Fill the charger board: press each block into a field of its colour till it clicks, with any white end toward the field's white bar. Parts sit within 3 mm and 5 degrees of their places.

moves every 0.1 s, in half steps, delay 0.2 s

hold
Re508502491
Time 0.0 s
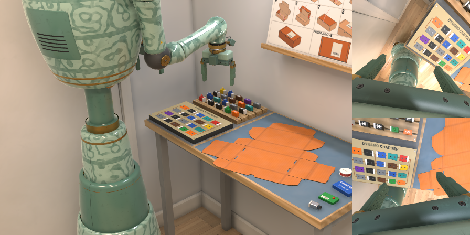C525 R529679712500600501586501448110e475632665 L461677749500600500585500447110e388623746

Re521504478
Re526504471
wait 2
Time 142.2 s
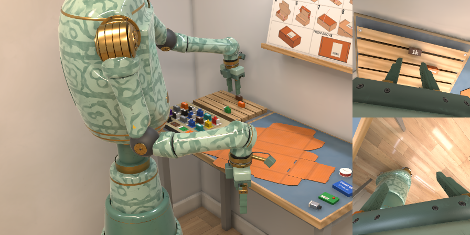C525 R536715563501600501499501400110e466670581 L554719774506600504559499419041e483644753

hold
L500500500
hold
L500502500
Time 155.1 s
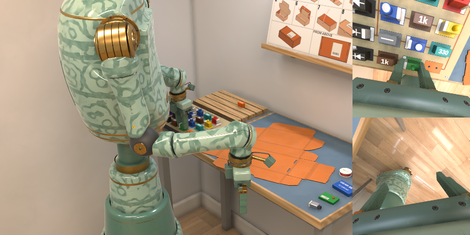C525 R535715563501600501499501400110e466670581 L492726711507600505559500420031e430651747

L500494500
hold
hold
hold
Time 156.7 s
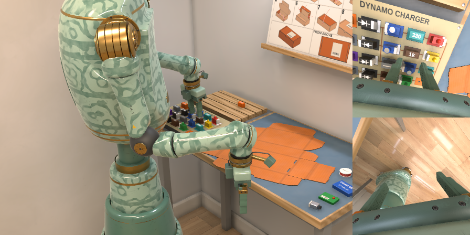C525 R536715563501600501499501400110e466670581 L511718724507600505560500420041e443650753

L586496561
L586498561
L583498561
L586498561500500497500
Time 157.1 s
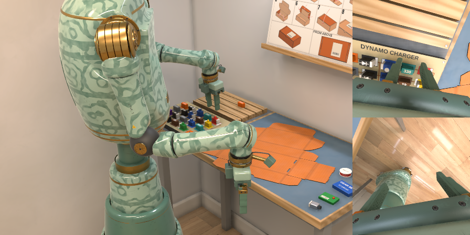C525 R536715563501600501499501400110e466670581 L527718736506600505559500420041e454651754

L586498561
L582502560
L575506555
L558508543
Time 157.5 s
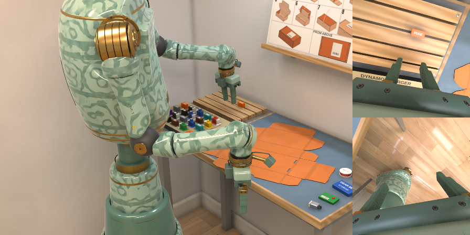C525 R536715563501600501499501400110e466670581 L548718751507600504559499419041e473650752

L536508525
L514504511
hold
L500500500
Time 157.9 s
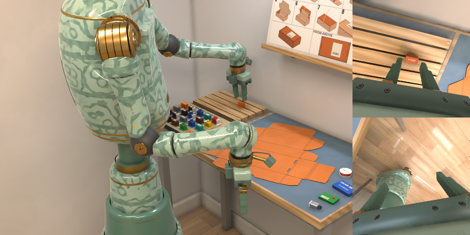C525 R536715563501600501499501400110e466670581 L557720757507600504559499419041e482649749

hold
L500502500
L500510500
L500518500500498500500
L500526500
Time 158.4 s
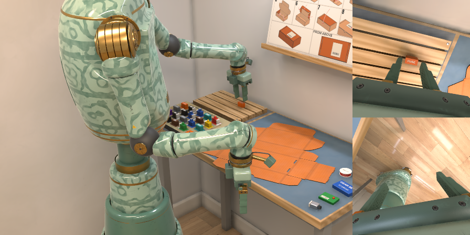C525 R536715563501600501499501400110e466670581 L557720757507600505559500419041e483649748

L500528500
L502522499
L500514500502500499500
hold
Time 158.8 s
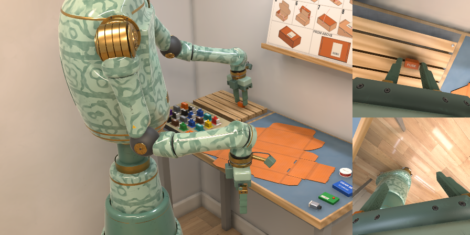C525 R536715563501600501499501400110e466670581 L557726757507600505560500420041e484650746

L499502498
hold
L500500500500500500460
hold
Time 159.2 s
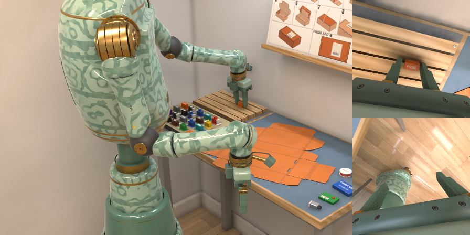C525 R536715563501600501499501400110e466670581 L557727757507600505560500420041e484650746

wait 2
L499498498
L499490498
L497478500
L496458498
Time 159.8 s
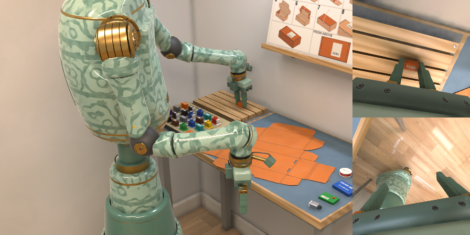C525 R536715563501600501499501400110e466670581 L557727757507600505560500420031e484650746

L492446491
L478446476
L461454462
L446472446
